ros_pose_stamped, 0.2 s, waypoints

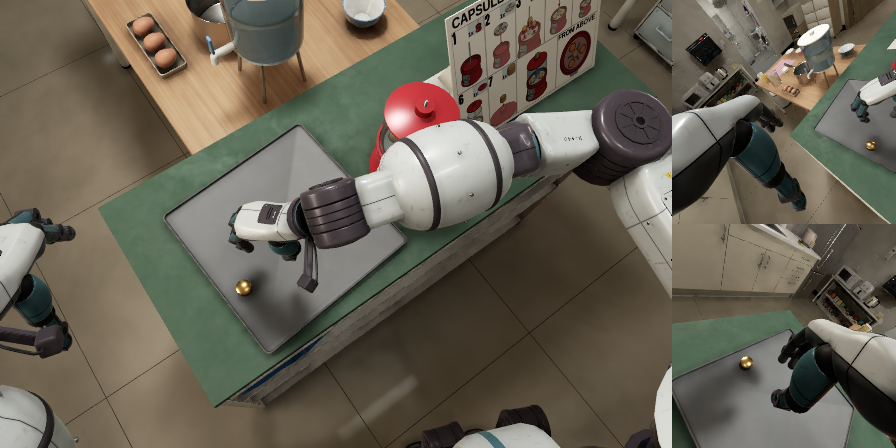R 565 434 107, 0 -1 -100, 55 83 -1, 50, tips 21 23 153, 34 93 155, 9 93 155. L 492 696 326, 0 0 -100, -100 0 0, 119, tips 21 14 152, 30 -130 154, 6 -130 154. Camera 271 401 962, 34 -10 -93, -21 -98 3
right_pose: {position: {x: 0.5647, y: 0.4337, z: 0.1070}, orientation: {x: -0.290, y: -0.957, z: 0.005, w: 0.001}}
right_gripper: {position: 0.0501}
right_thumb: {thumb_x: 0.0208, thumb_y: 0.0227, thumb_z: 0.1531}
right_index: {index_x: 0.0340, index_y: 0.0932, index_z: 0.1547}
right_middle: {middle_x: 0.0088, middle_y: 0.0933, middle_z: 0.1548}
left_pose: {position: {x: 0.4922, y: 0.6962, z: 0.3259}, orientation: {x: -0.707, y: 0.707, z: 0.001, w: 0.000}}
left_gripper: {position: 0.1190}
left_thumb: {thumb_x: 0.0214, thumb_y: 0.0135, thumb_z: 0.1519}
left_index: {index_x: 0.0299, index_y: -0.1296, index_z: 0.1536}
left_middle: {middle_x: 0.0057, middle_y: -0.1301, middle_z: 0.1545}

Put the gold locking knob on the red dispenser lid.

right_pose: {position: {x: 0.5416, y: 0.4699, z: 0.0800}, orientation: {x: -0.265, y: -0.964, z: -0.001, w: 0.000}}
right_gripper: {position: 0.0502}
right_thumb: {thumb_x: 0.0209, thumb_y: 0.0225, thumb_z: 0.1531}
right_middle: {middle_x: 0.0088, middle_y: 0.0933, middle_z: 0.1547}
left_pose: {position: {x: 0.4927, y: 0.6962, z: 0.3258}, orientation: {x: -0.707, y: 0.707, z: 0.000, w: 0.000}}
